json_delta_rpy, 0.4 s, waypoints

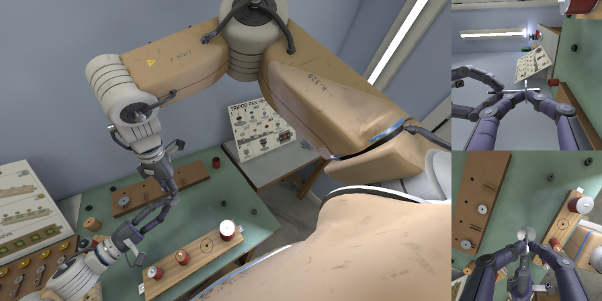R 374 -60 224, 0 0 -100, -97 -25 0, 1, tips 0 -9 146, 0 9 146. L 370 -40 170, 21 -98 -1, 0 1 -100, 0, tips 0 6 145, 0 -7 146. Base. Camera 84 -48 610, 58 -44 -69, -60 -80 0

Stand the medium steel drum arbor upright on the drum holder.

{"right": {"position": {"x": -0.8, "y": -0.3, "z": -0.5}, "rotation": {"roll": 0.1, "pitch": 0.0, "yaw": 0.0}, "grip": 0.00, "thumb": {"thumb_x": 0.0, "thumb_y": 8.4, "thumb_z": -3.5}, "index": {"index_x": 0.0, "index_y": -12.7, "index_z": -5.8}}, "left": {"rotation": {"roll": 0.3, "pitch": 0.2, "yaw": -0.1}, "grip": 0.06, "thumb": {"thumb_x": 0.0, "thumb_y": 8.4, "thumb_z": 0.4}, "index": {"index_x": 0.0, "index_y": -8.0, "index_z": 0.4}}, "base": {"forward": 0.5, "left": 0.1, "turn_left": 0.0}}
